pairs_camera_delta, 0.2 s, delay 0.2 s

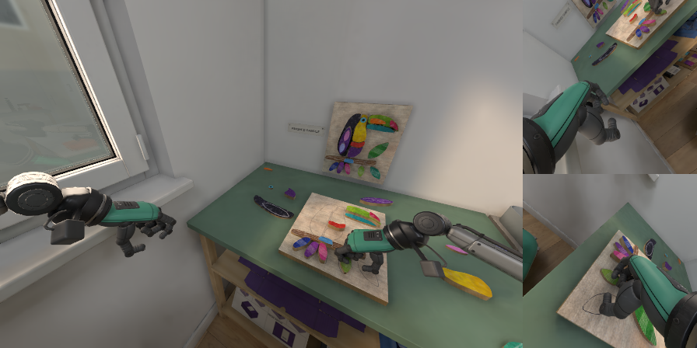R 261 262 490, 0 88 48, -91 -20 37, 18, tips 17 23 107, 17 70 107, 6 44 74, -10 41 66, -21 39 59. L -254 166 411, 0 88 48, -67 36 -65, 17, tips 17 -25 106, 17 -69 108, 6 -43 74, -10 -40 66, -21 -39 60. Base. Camera 1288, -1 -88 -48

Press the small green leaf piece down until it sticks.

R: position x=+1 y=-13 z=-8 rotation rx=-0.3 ry=+0.1 rz=-0.2 grip=+9 thumb thumb_x=+0 thumb_y=-5 thumb_z=+0 index index_x=-1 index_y=+8 index_z=+2 middle middle_x=+0 middle_y=+0 middle_z=+0 ring ring_x=+0 ring_y=+0 ring_z=+0 little little_x=+0 little_y=+0 little_z=+0 | L: position x=+0 y=+0 z=+1 grip=-1 thumb thumb_x=+0 thumb_y=+0 thumb_z=+0 index index_x=+0 index_y=-1 index_z=+1 middle middle_x=+0 middle_y=+0 middle_z=+0 little little_x=-1 little_y=+0 little_z=-1 | base forward=+0 left=+0 turn_left=+0.0
